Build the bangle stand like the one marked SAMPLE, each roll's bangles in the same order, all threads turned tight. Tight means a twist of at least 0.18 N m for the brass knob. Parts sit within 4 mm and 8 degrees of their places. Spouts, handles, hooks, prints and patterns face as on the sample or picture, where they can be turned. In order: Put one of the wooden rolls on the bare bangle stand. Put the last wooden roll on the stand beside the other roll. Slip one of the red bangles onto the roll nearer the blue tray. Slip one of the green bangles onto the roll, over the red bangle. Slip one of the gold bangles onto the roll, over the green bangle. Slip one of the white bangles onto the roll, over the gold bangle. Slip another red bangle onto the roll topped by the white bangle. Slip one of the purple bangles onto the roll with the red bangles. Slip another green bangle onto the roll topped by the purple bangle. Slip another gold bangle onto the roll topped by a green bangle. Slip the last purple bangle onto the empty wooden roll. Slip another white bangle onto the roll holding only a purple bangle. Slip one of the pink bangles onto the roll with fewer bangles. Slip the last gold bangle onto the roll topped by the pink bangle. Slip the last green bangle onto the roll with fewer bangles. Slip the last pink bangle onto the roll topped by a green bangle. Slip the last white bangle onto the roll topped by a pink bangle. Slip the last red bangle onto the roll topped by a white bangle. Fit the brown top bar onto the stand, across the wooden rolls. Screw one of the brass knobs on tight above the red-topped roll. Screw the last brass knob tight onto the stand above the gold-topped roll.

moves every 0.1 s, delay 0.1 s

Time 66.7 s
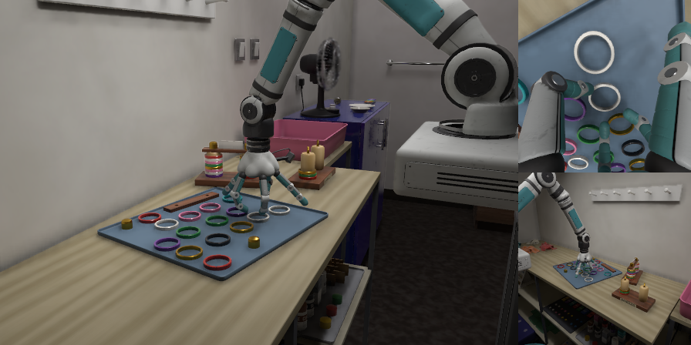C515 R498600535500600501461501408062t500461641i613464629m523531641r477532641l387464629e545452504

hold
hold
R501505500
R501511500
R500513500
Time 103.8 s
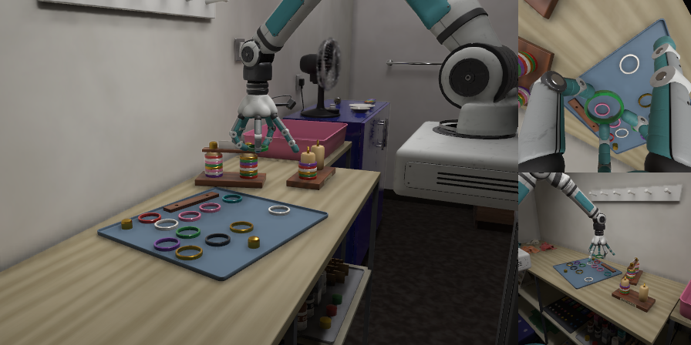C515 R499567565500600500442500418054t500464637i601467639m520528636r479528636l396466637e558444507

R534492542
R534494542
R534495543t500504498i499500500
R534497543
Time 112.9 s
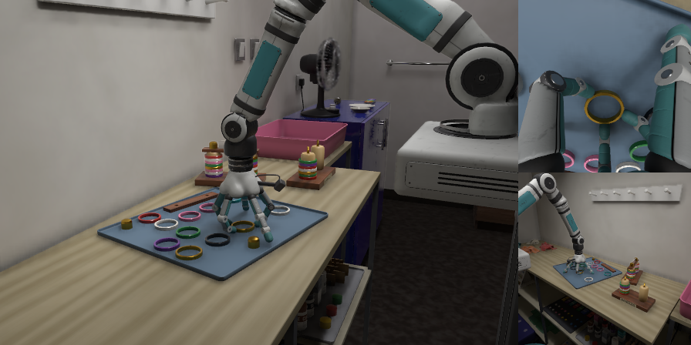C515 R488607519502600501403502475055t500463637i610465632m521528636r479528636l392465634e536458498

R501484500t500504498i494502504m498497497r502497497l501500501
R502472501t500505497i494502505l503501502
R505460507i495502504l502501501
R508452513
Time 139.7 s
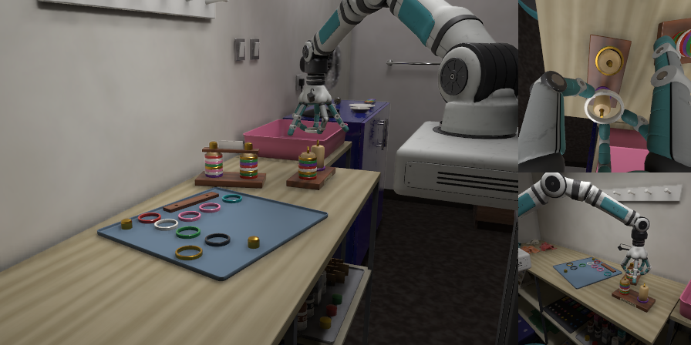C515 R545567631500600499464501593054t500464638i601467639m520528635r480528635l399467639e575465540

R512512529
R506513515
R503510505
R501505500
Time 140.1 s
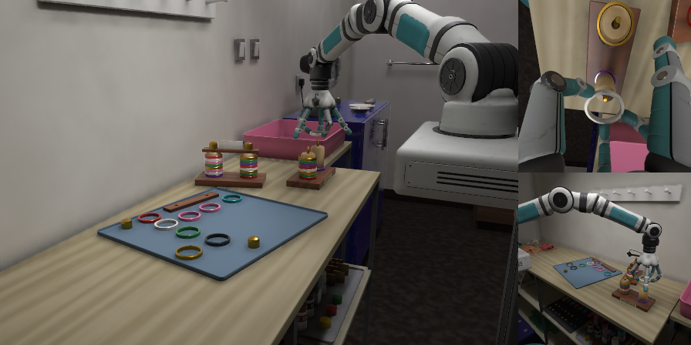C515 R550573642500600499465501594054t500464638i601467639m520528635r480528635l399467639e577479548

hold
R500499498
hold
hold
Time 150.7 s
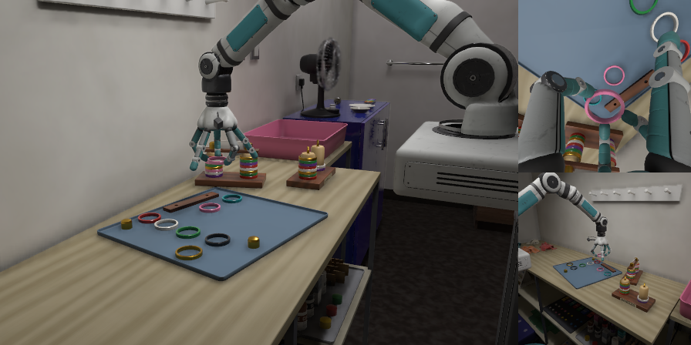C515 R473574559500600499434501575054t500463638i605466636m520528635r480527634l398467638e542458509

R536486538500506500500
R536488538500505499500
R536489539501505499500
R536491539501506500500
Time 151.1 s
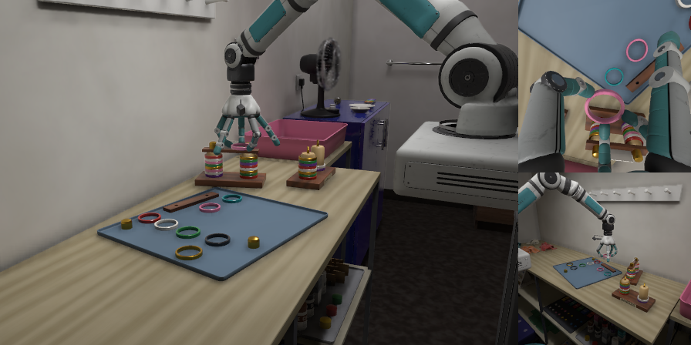C515 R488568576501600499440501580054t500463638i605466636m520528635r480527634l398467638e551454515

R537492538500506500500
R537493538500505500500
R537494539500505500500
R536495539500506500500
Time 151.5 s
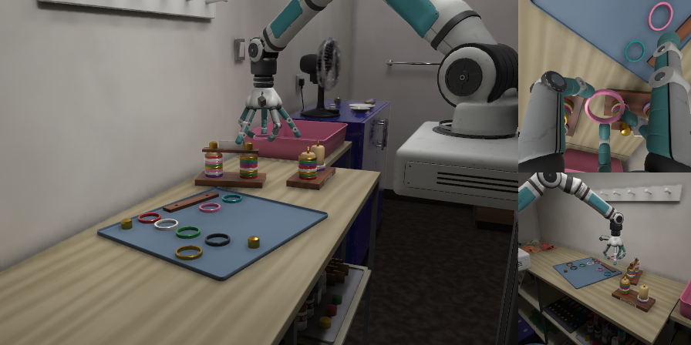C515 R504565593500600499447501585054t500463638i605466636m520528635r480527634l398467638e558454521

R536496539501506499500
R537496538501505499500m499497499r500499500
R537497538500505500500
R537498539500506500500
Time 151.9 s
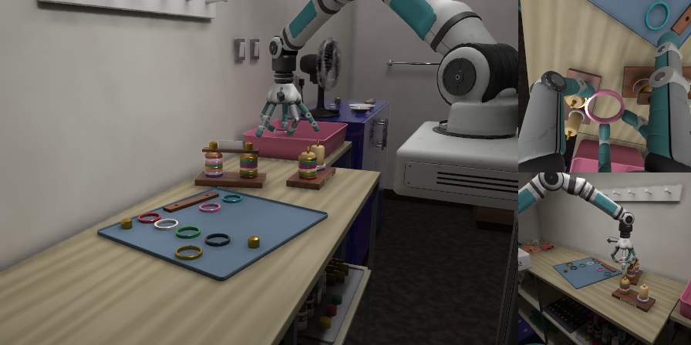C515 R520564609501600499454501589054t500463638i605466636m520528635r480527635l398467638e564457529

R537499539501505500500
R536499538501505500500
R536499537501505500500
R536503537500504500500
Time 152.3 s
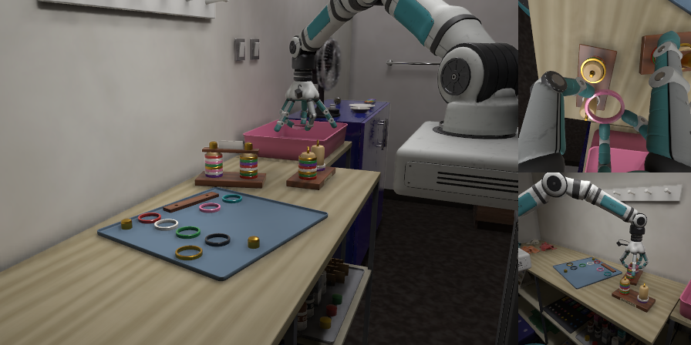C515 R535564627500600499462501592054t500463638i605466636m520528635r480527635l398467638e571464538

R534508535500503500500
R527516527
R518520518
R508517508
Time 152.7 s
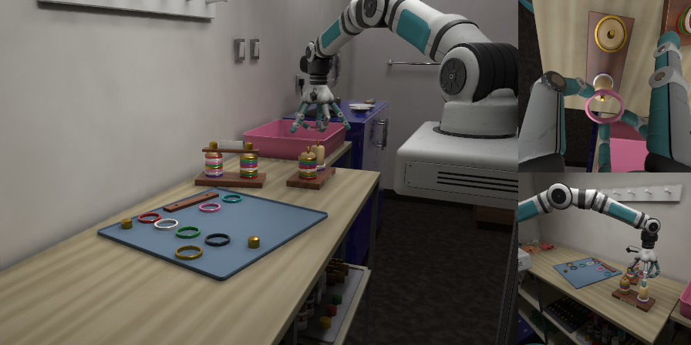C515 R549569640500600498465502594054t500463638i605466636m520528635r480527635l398467638e576476547

R503511502
R500504499
hold
hold
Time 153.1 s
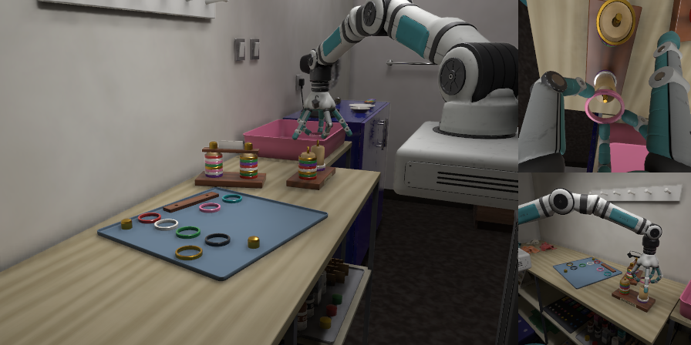C515 R550573642500600499465501594054t500463638i605466636m520528635r480527635l398467638e577481549

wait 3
R500499498
R500499497
hold
hold
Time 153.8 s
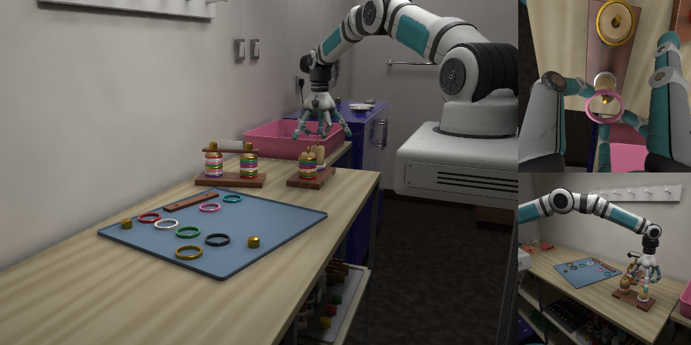C515 R550573642500600499465501594054t500463638i605466636m520528635r480527635l398467638e577480549

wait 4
R500510499
R500522499
R500531499
R501533499
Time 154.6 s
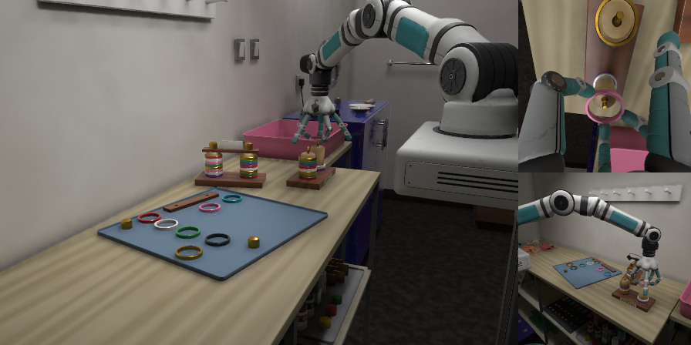C515 R550578642500600499465501594054t500463638i605466636m520528635r480527635l398467638e576483550

R501534499
R501532499
R500524499
R500515498
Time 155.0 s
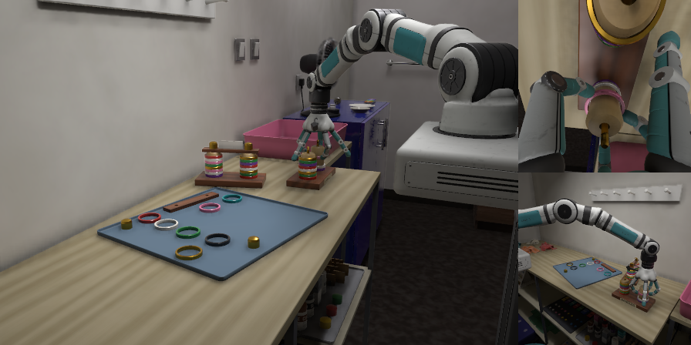C515 R550593642500600499465501594054t500463638i605466636m520528635r480527635l398467638e576491552

R500506499501500500500
hold
hold
hold
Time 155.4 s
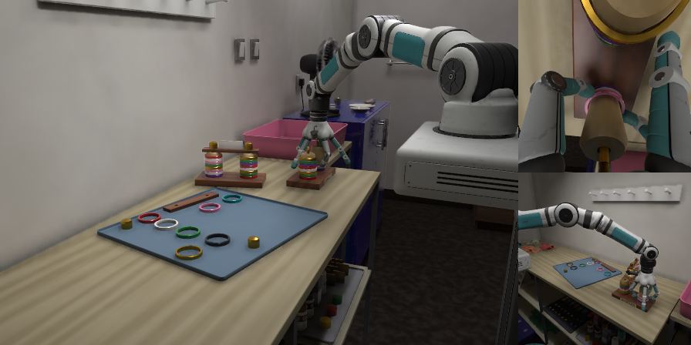C515 R550598642500600499465501594054t500463638i605466636m520528635r480527635l398467638e576494553

Rt500502499m499499500
R501500498t500501500m500499500r500499500
R501499498t500499501m500500501r500501501
R500495499m501501501r499501501
R500486499t500499502m501501502r499501502
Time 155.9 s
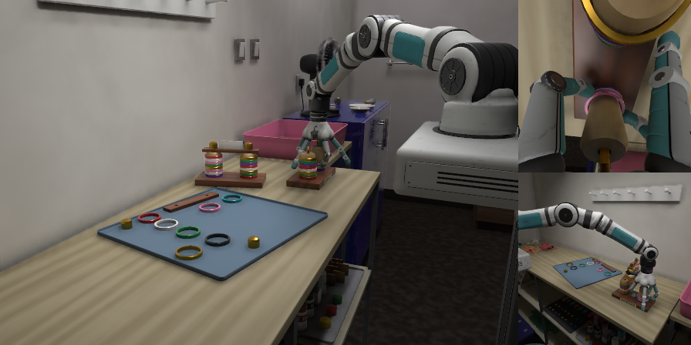C515 R550598642500600499465501594055t500463638i605466636m521529636r480528635l398467638e576494553

R500474499t500499502m501501502r499502502
R500459498t500498502i502499499m502503504r498503504l497499498
R499450496t500499501i505499496l493498495
R493452485t500501500i506498495m501501502l492497493
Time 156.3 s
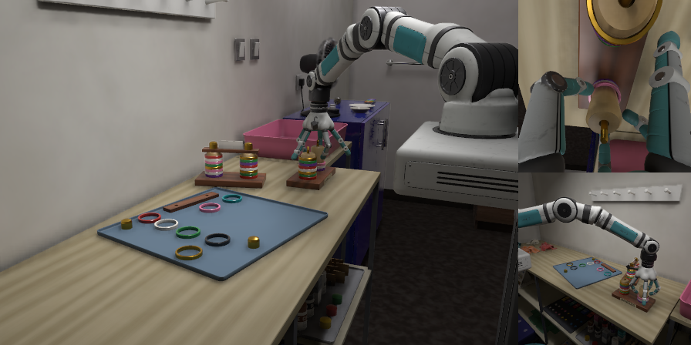C515 R549588642500600499465501594060t500461641i605466636m522531639r478530638l397467638e576487551

R486460472t500501500i506498495
R480472461r500500501
R476483455l495498495
R475492452499499500500i502500498
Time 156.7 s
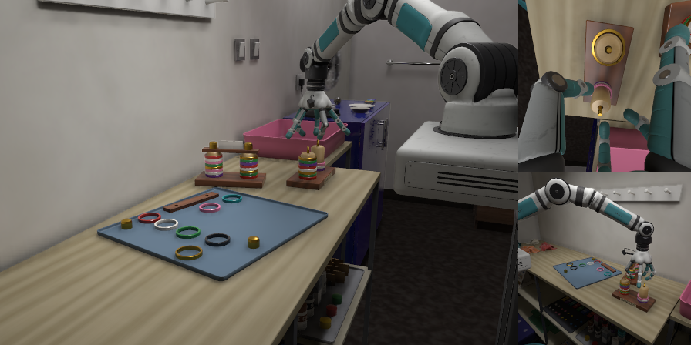C515 R544571632500600500465500594062t500461641i611464631m523532641r477531640l393465634e575469542

R474496451
R474498451500499500500
R474499451500499500500i503499497l498499498
R475499451499499500500
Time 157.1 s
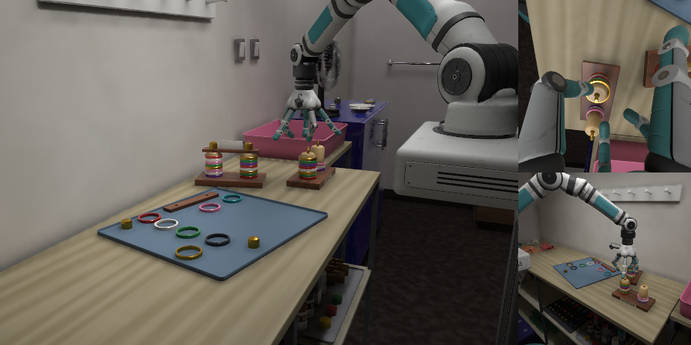C515 R532569611500600500464500593062t500461641i610465632m523532641r477531641l392465633e570456531

R475499452499499500500
R474500452l496499496
R474500452500499500500
R475500452500498500500l497500498
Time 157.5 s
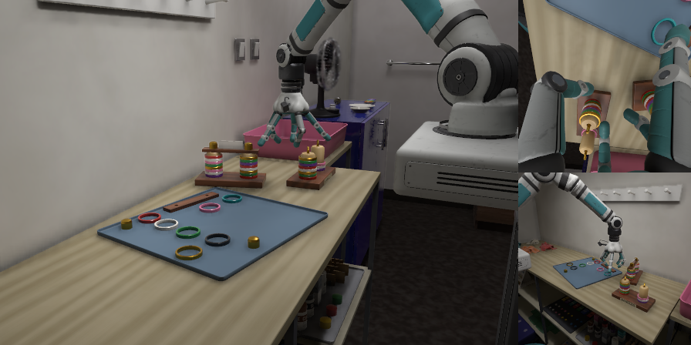C515 R521569590501600500463501593062t500461641i611464631m523532641r477531641l392464633e566448521

R475501452
R475502452499499500500l496499496
R474502452
R475502452499499501500
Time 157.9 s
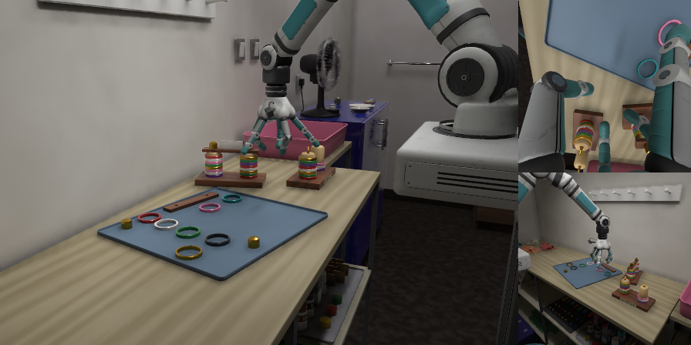C515 R509570570501600500461501592062t500461641i611464631m523532641r477531641l390464632e562444511

R475502452
R475503452500499500500
R475504453500499500500
R474504453499499501500
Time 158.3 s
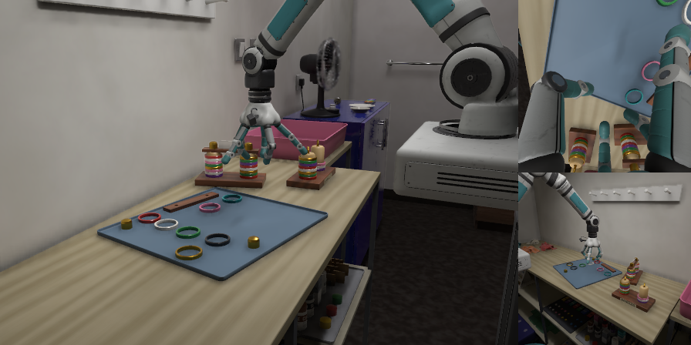C515 R497572549501600500460501592062t500461641i611464631m523532641r477531641l388464629e558442502

R475505453499498501500
R475505453
R475506453
R475508453499499500500
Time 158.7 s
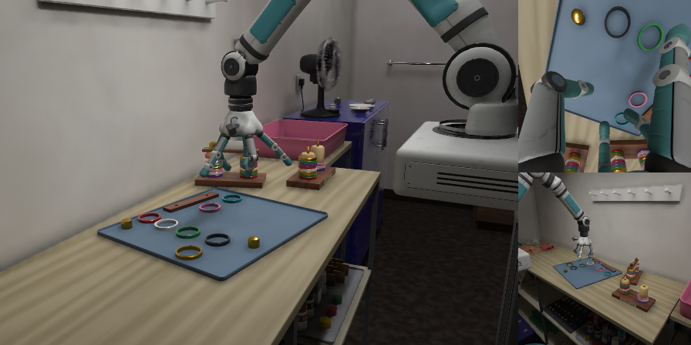C515 R486574528501600500458501591062t500461641i611464631m523532641r477531641l388464629e552442494

R476509454
R476511454
R476513455500499501500
R477515456
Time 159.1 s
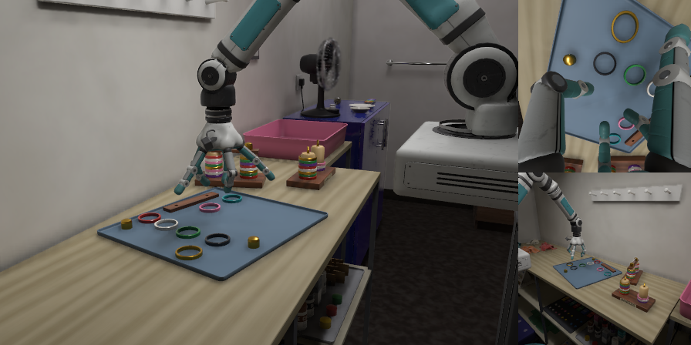C515 R474578508501600499457501590062t500461641i611464631m523532641r477531641l388464629e544445487

R477518457
R479524460499499500500
R483529466
R489529478
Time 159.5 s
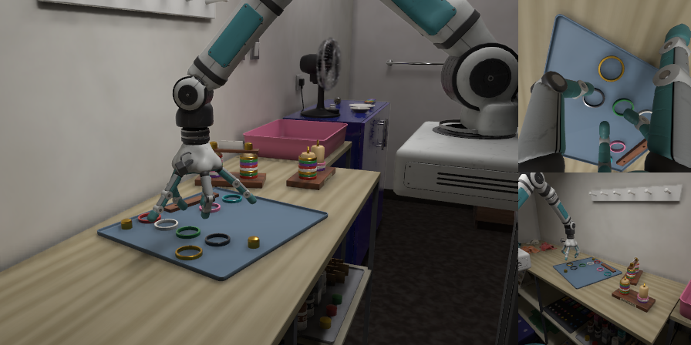C515 R464587489501600500456501590062t500461641i611464631m523532641r477531641l388464629e535453479

R495525489
R499517496
R501510499
R501504500
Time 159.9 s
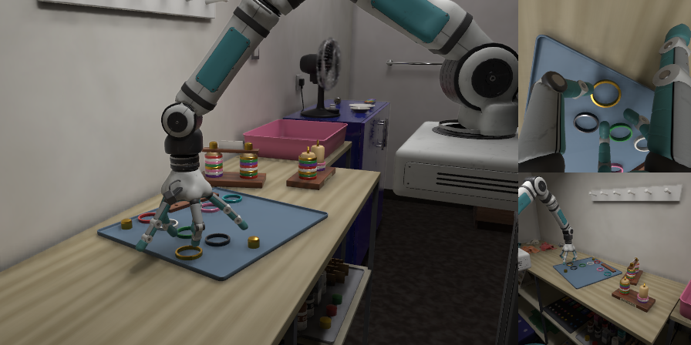C515 R460598483501600499456501590062t500461641i611464631m523532641r477531641l388464629e528460477

hold
hold
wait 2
R502499502
hold
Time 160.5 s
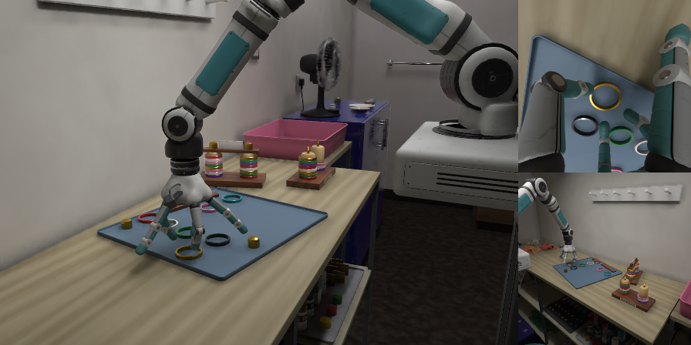C515 R460599483501600499456501590062t500461641i611464631m523532641r477531641l388464629e528461477

R502499502
hold
hold
hold
R501505500
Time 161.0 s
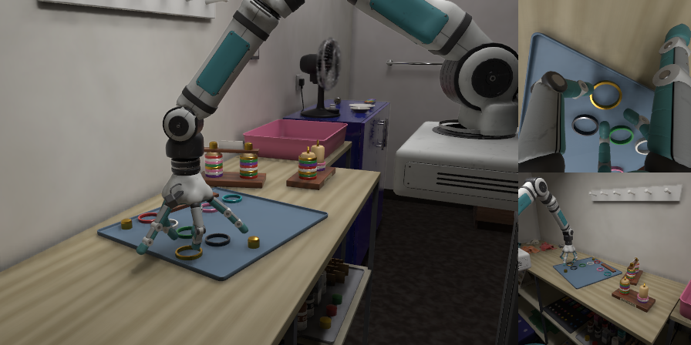C515 R460600483501600499456501590062t500461641i611464631m523532641r477531641l388464629e528461477

R500510500
R500512500
R501511500
R502510500
